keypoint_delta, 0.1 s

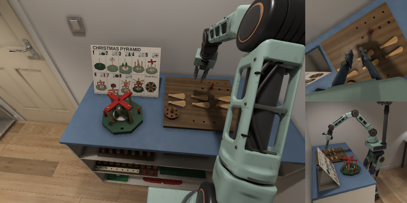R 269 522 661, 10 95 30, 94 1 -34, 26. Base. Head 5 48. Camera 679, 0 74 67, 100 0 0

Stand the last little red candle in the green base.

R555519520500500500500500500 B500500500 E500500
